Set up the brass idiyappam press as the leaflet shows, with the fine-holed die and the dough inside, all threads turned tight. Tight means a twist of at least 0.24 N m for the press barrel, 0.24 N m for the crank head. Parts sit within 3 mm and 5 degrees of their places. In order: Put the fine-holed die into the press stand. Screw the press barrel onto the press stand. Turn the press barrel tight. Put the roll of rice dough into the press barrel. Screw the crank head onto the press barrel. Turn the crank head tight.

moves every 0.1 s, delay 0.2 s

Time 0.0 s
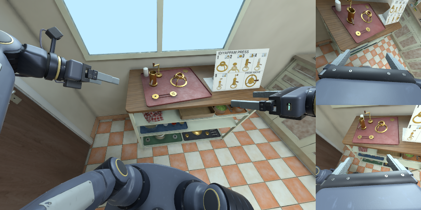C550 R577564311461563567590509543110e573542200 L459560329557566548581464453110e456536231 E511549

hold
B501499503
B505497511
B511495523
B517493535
B521490545
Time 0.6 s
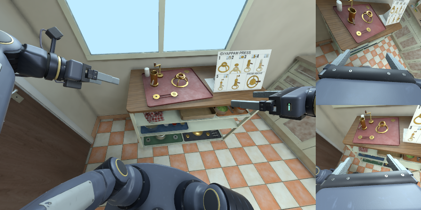C550 R577563311461563568590509543110e573542200 L459560330557566548581464453110e457536232 E511549

B526488555
B529487562
R500500501 B533486569
B536484575
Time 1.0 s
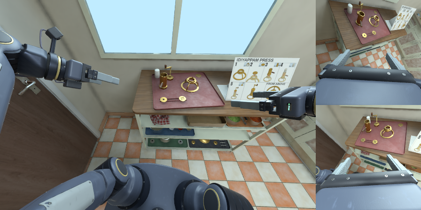C550 R577564311461563567590509543110e572542200 L459560329557566548581465453110e456536231 E511549

B537484578
B538484580
B538484581
B536484577
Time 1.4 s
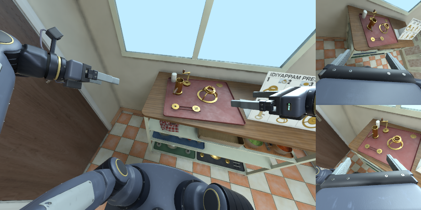C550 R577564311461563567590509543110e570542196 L459560330557566548581465453110e455536231 E511549

B536485575
B532486567
B529487561
B525489553
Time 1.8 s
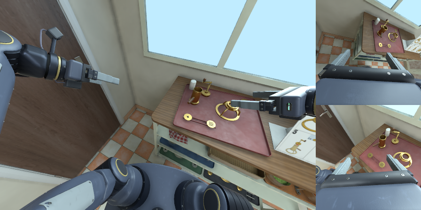C551 R577564311461563567590509543110e572542200 L459560329557566548581464453110e456536231 E511549

B520491543
B515493533
B510495520
B505498510
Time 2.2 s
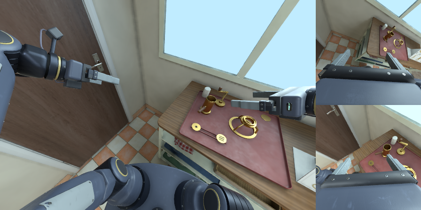C551 R577564311461563567590509543110e572542199 L459560329557566548581464453110e456536231 E511549

hold
hold
hold
hold
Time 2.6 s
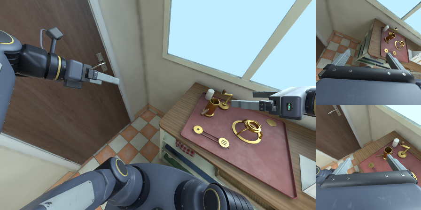C550 R577563311461563567590509543110e573542200 L459560329557566548581464453110e456536231 E511549

hold
R500497500e500497500 L500497500e500497500
R500491500e500491500 L500491500e500491500
R500484500e500484500 L500484500e500484500
R500479500e500480500 L499479500e500480500
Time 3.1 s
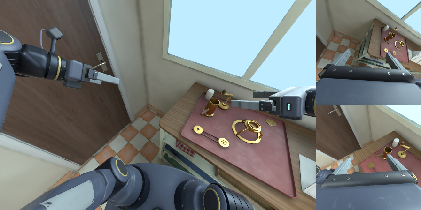C550 R577563311461563567590509543110e573541200 L459560329557566548581464453110e456535231 E511549

R499474500e500478501 L499475500e499479501
R499474500e500478501 L500474500e500478501
R500477499e500479500 L500477499e500479500
R500478500e500479500 L500478499e500479500
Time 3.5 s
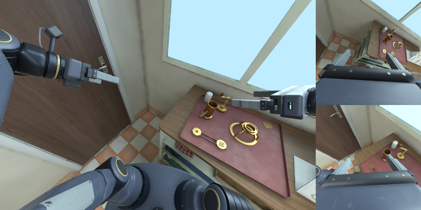C550 R577562311461563568590509543110e573541200 L459559330557566548581465453110e456534232 E511549

R500479500e500479500 L500479500e500479500
R500479500e500479500 L500479500e500479500
R500479500e500479500 L500479500e500479500
R499479500e500479500 L500479500e500479500
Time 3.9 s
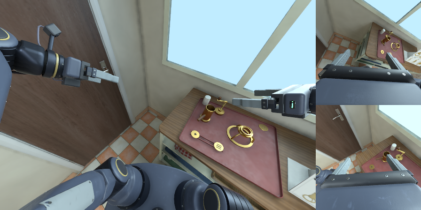C550 R577562311461563567590509543110e573542200 L459558329557566548581465453110e456535232 E511549

R499479500e500479500 L500479500e500479500
R500480500e500479500 L500480500e500479500
R500479500e500479500 L500480500e500479500
R500480500e500480500 L499480500e500480500
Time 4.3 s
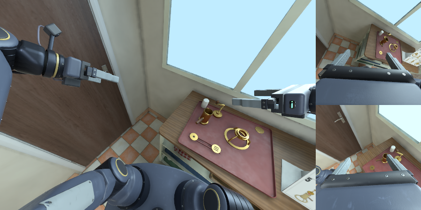C550 R577562311461563567590509543110e573541200 L459558329557566548581464453110e456534232 E511549

R500482499e500480499 L499482500e500480499
R500488499e500482498 L500488500e501482499
hold
hold
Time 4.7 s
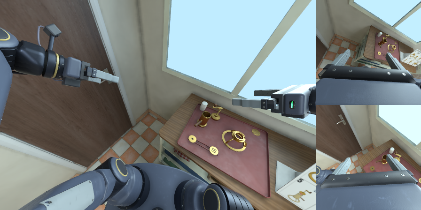C550 R577562311461563567590509543110e573542200 L459559330557566548581464453110e456535231 E511549

hold
hold
hold
E498500
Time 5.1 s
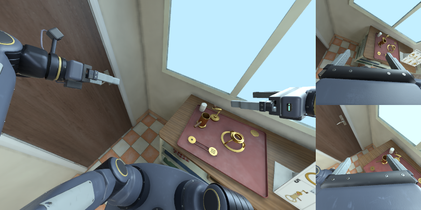C550 R577564311461563567590509543110e573542200 L459560330557566548581464453110e456536231 E511549

E483500
E456500
E422500
E391500
E369500
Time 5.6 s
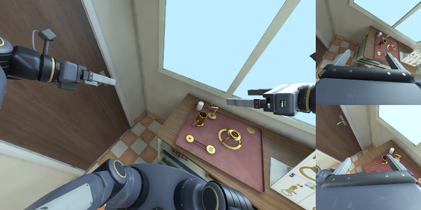C550 R569564317455563563585509552110e575542207 L449560324552566554585464461110e456536226 E505549

E360501
E366501
E385501
E416500
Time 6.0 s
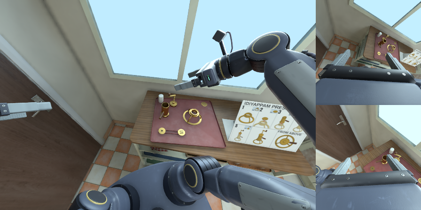C551 R521563337431563536552509585110e577542241 L412560289522566571593464504110e463536205 E479549

E450500
hold
hold
hold
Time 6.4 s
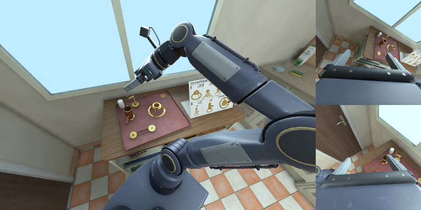C551 R476563334422563505513509599110e566542269 L395560246491566574584464541110e476535190 E455549

hold
hold
hold
R503501512508494497460
R507503526516487493460
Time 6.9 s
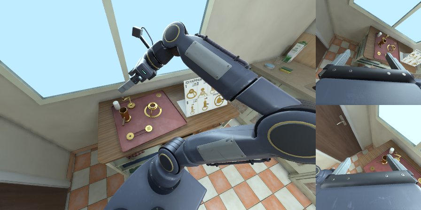C551 R473563334422563503511509599110e565542271 L395560243489566574583464544110e477535189 E453549

R510510539523480490460
R512517547528475488500
R512523549529472487467
R511528548529471486500
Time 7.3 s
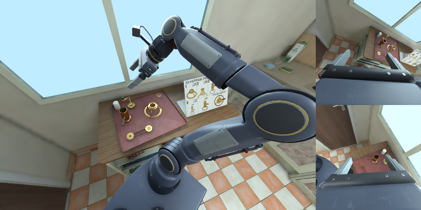C551 R476566346429570503488483598095e562540279 L395560243489566574583464544110e477535189 E453549

R510531546527469485500
R511534545526467485500
R510535543524467485500
R511536542523466485500
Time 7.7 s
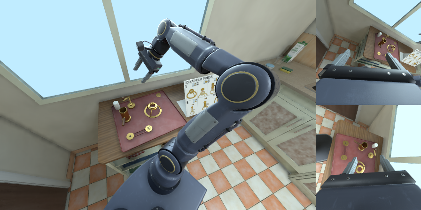C551 R482581369445583506437454562069e549536295 L395560243489566574583464544110e477535189 E453549

R510537540522465485500
R510539540521464484500
R510539538518464483500
R510540538516463483500
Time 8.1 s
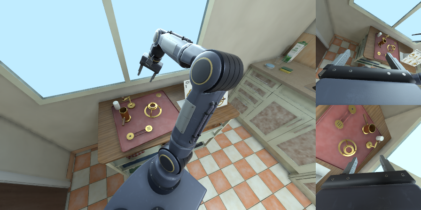C551 R485595385459591509410458514069e539536305 L395560243489566574583464544110e477535189 E453549

R510541537514462483500
R510542536513461483500
R510543535511460483500
R511542533509461483500
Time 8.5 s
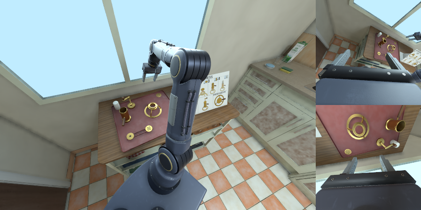C551 R490615403479597512415488449069e525542323 L395560243489566574583464544110e477535189 E453549

R511543533507460482500
R510542532506461482500
R510543530504461482500
R512545529502460481500
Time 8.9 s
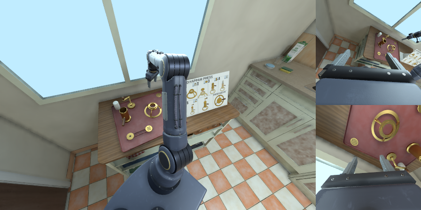C551 R495634418497599515458512410069e517552337 L395560243489566574583464544110e477535189 E453549

R512546528500460481500
R512544526498462481500
R512542521497465482500
R510536516496470485500
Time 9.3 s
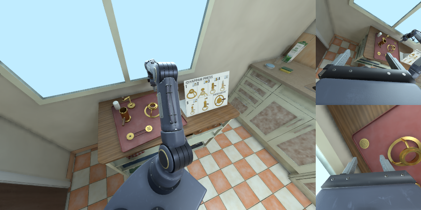C551 R500654430515597518519514403069e511568349 L395560243489566574583464544110e477535189 E453549

R509528511496476488500
R507520507497483491500
R504512503499490495500
R502505501500495497500
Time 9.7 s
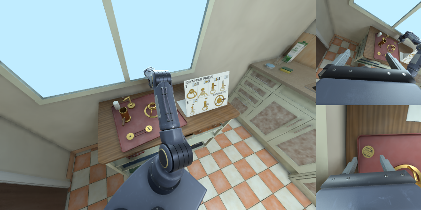C551 R504666435526595519552503414069e509577354 L395560243489566574583464544110e477535188 E453549

R501502500
R500500500500499499500
R501500499500499500500
R501499499
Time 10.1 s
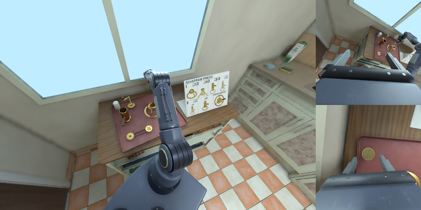C551 R505669436529594520558500418069e507581356 L395560243489566574583464544110e477535189 E453549

hold
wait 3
R500498498
hold
R500498498
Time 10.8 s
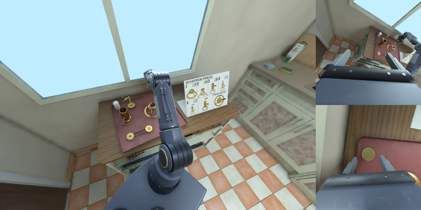C551 R505669436528594520558500419069e508580356 L395560243489566574583464544110e477535189 E453549

hold
hold
R503508502
R506518504
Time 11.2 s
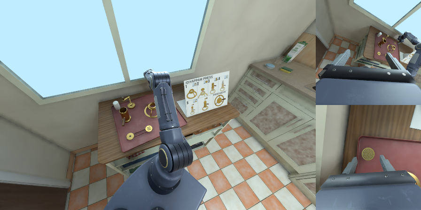C551 R505669436528594520558500419069e508580356 L395560243489566574583464544110e477535189 E453549

R507523505
R507521504
R505515503
R504510501
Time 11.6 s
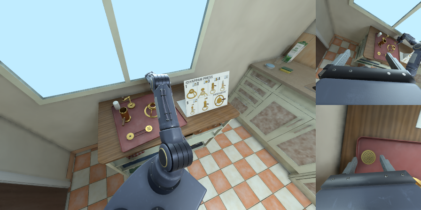C551 R507676438528594520558500419069e508585358 L395560243489566574583464544110e477535188 E453549

R503509501
R503510501
R503511501 L501499501
hold
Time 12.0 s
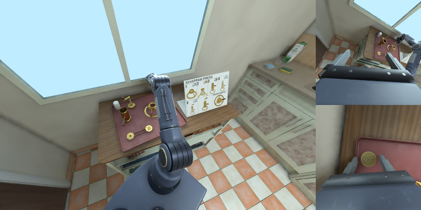C551 R508679440527594522559502419068e509588360 L395560243489566574583464544110e477535190 E453549

hold
R503510501498501498500
R504509500
R505502497
R506494494498500498497
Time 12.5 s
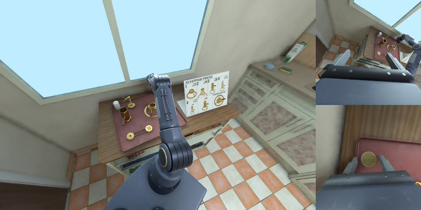C551 R508679440526594522559502419067e509587360 L395560243489566574583464544110e477536190 E453549

R505488492498494498497
R502484492499486500500
R499487494500476501500
R499493497500467501500
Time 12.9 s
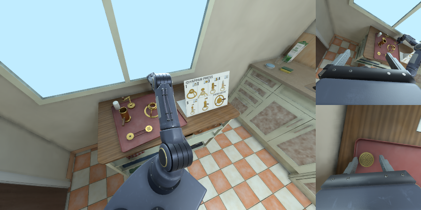C551 R509676436526594522564500423065e510583357 L395560243489566574583465544110e477535188 E453549

R497496498502463500500
R497496499504463499500
R497496498504466499500
R498497499504471498500
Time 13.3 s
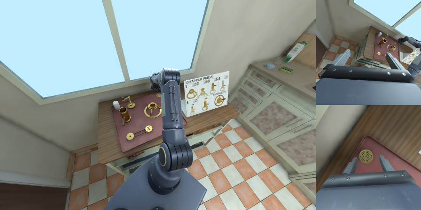C551 R508673436510593535595502468066e521573354 L395560243489566574583464544110e477535189 E453549

R498498499504479498500
R498498498504485499500
R500498498502491500500
R500498499501495499500
